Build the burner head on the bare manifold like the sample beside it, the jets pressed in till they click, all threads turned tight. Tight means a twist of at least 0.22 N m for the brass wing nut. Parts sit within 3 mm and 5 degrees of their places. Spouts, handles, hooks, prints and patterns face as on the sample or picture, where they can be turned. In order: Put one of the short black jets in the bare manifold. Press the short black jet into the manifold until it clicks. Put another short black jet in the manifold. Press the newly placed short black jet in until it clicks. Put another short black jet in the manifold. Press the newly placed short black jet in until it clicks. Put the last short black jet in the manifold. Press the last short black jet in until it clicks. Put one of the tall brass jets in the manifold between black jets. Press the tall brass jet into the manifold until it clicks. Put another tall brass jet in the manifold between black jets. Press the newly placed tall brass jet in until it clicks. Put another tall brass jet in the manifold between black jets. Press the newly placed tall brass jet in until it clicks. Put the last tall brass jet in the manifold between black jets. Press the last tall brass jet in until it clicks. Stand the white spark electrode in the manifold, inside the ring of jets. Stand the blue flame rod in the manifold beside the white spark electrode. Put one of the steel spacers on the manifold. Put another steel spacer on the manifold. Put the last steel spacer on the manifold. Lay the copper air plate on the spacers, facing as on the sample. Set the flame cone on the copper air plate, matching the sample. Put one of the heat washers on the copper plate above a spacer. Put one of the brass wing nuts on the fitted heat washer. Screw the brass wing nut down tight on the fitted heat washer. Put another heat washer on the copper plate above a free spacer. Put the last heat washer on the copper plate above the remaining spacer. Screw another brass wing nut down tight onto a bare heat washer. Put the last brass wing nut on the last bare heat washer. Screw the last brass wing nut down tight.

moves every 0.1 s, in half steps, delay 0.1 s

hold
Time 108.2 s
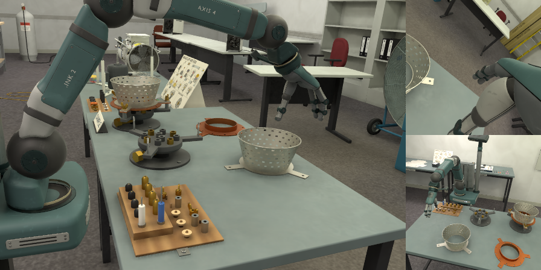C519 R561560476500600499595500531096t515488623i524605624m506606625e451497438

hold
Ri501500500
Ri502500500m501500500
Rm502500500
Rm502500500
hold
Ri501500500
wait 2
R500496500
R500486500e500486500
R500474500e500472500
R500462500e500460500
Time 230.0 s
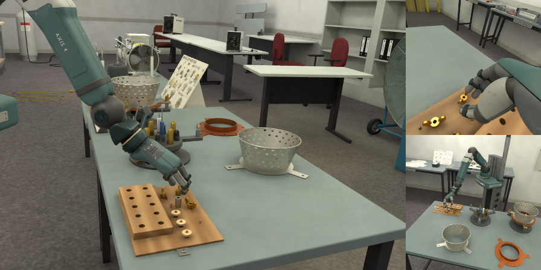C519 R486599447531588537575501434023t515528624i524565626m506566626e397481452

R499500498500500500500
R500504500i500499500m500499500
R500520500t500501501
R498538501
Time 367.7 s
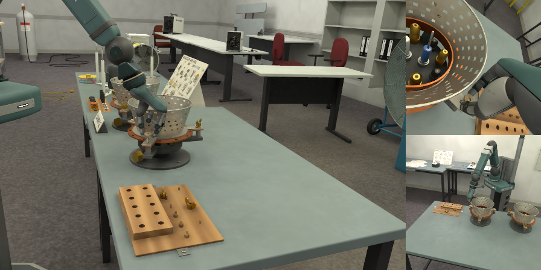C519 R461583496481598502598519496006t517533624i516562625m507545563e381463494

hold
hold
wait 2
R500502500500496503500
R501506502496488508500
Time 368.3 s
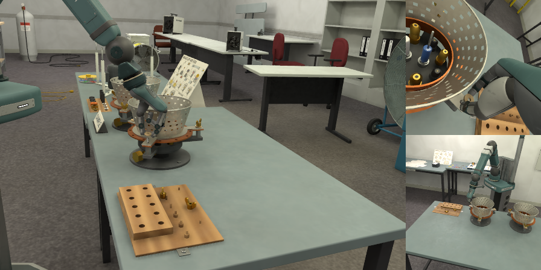C519 R461583496480598501598520496006t517533624i516562625m507545563e381463494

R502508503496488508500
R501506502498492504500
R500506500
R500508500500500500500
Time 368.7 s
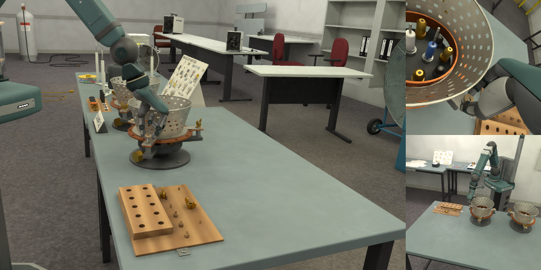C519 R461584496476597497597524502006t517533624i516562625m507545563e383465494

R500508500
R497504500
R494502499500500497500
R497504500500500493500
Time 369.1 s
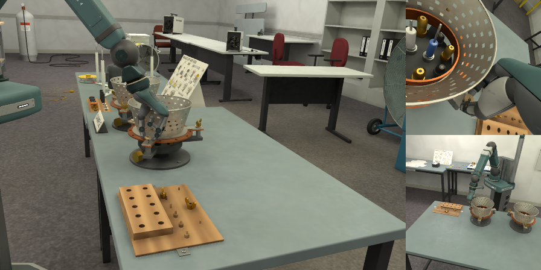C519 R461585496477597497597524502006t516533624i516562625m507545563e383465494

R497506500500502490500t500511496
R497506500501502487500
R497504500500500490500
R498502501501500494500
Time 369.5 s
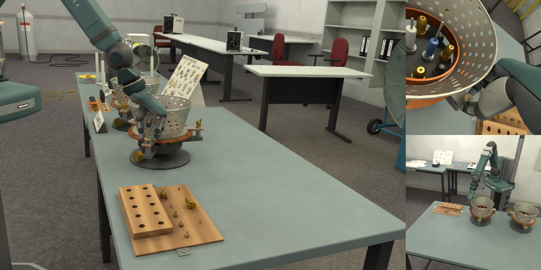C519 R461587496484599498599516501005t516533624i516562625m507545563e382464494

R500500500
R500500500500500500500
hold
hold
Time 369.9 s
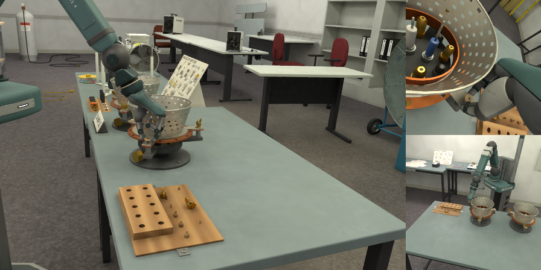C519 R461587496485599498599515501006t516533624i516562625m507545563e382464494

hold
R500502500
hold
hold
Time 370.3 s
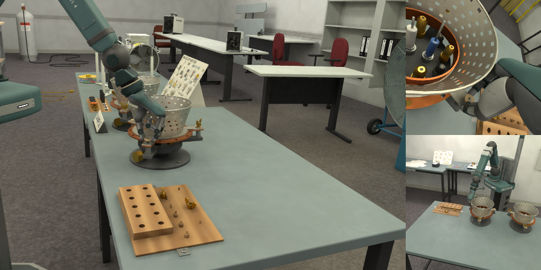C519 R461587496485599498599515501006t516533624i516562625m507545563e382464494

Rt500508498i501492498
Rt500503499i500497499
Rt500499500i500501500
Rt500497500i500503500
Rt500495500i500505500
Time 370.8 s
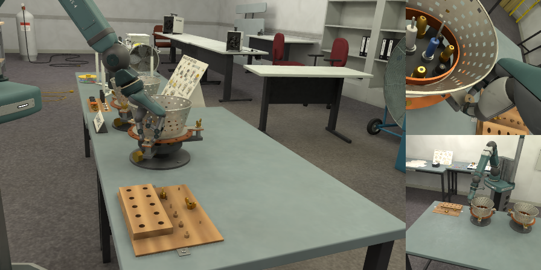C519 R461587496485599498599515501008t515531624i515564625m507545563e382464494

Rt500493500i500506500m500499505
Rt500495500i500504500m500498507
Rm500498507
Rm499500506
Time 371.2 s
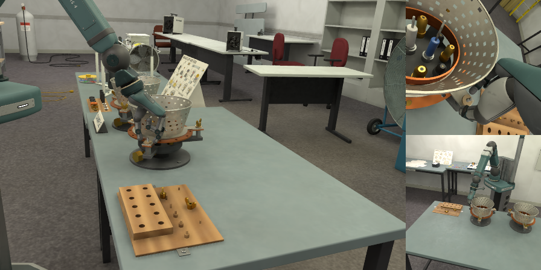C519 R461587496485599498599515501016t515525624i515569625m507543568e382464494

hold
Rm500500502
R500496500m500501502
R500492497
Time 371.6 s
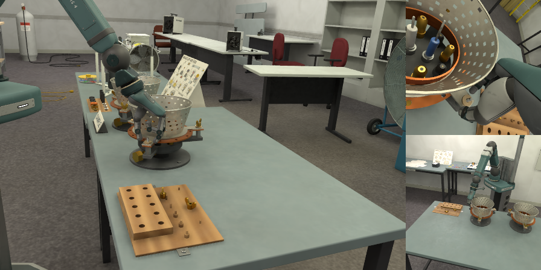C519 R461587496485599498599515501017t515525624i515570625m506543573e382464494

R503486490500502500500
R507484480500506497500
R521496457501514494500
R537512436502520493500
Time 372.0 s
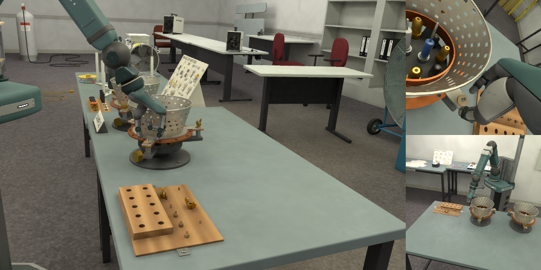C519 R462584493487599499599513498017t515525624i515570625m506544574e382464493

R547522418503524490500
R551526410503526488500
R551528408503524488500
R552528405503524488500
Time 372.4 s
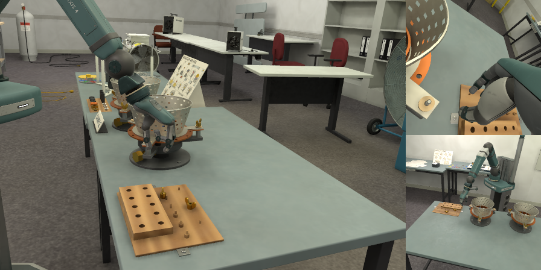C519 R473589476494600503598507481017t515525624i515570625m506544574e390471485

R552528405503524488500
R551528408502522486500
R551530408501520487500
R549528412501518487500
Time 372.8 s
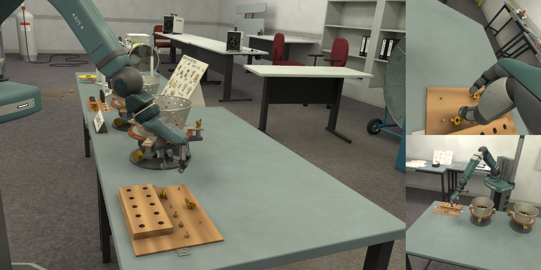C519 R485595457503600506593499464017t515525624i515570625m506544574e397480477

R539522429502516489500
R526516448501510492500
R514508472499506496500
hold
